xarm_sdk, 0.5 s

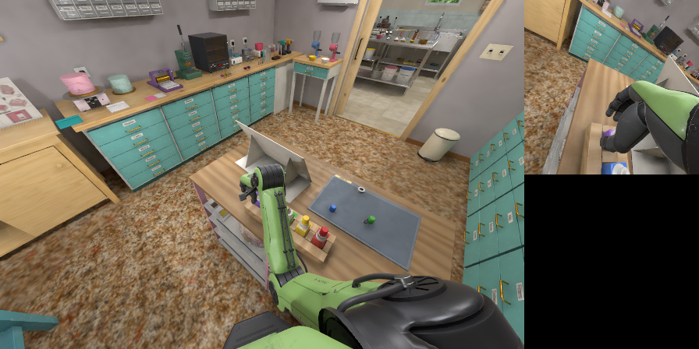R 527 -100 173, 0 0 -100, 98 22 0, 36, tips 15 21 124, 24 72 125, 6 72 125, -10 40 66. Base. Head -17 46. Camera 127 -24 709, 66 -21 -72, -30 -95 0
arm.set_servo_cartesian([526.7, -99.9, 173.3, 180.0, 0.0, 102.5])
arm.set_gripper_position(316)
arm.move_thumb(14.8, 21.3, 124.2)
arm.move_index(24.2, 71.9, 125.1)
arm.move_middle(6.1, 71.9, 124.8)
arm.move_ring(-9.9, 39.8, 66.2)
base.move(0.0, 0.0, 0.0)
head.move(-17.3, 45.9)

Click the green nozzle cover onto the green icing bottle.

arm.set_servo_cartesian([526.9, -99.7, 173.3, 180.0, -0.1, 102.5])
arm.set_gripper_position(319)
arm.move_thumb(14.3, 21.4, 124.2)
arm.move_middle(6.1, 72.0, 124.7)
arm.move_ring(-9.9, 39.8, 66.3)
base.move(0.0, 0.0, -3.5)
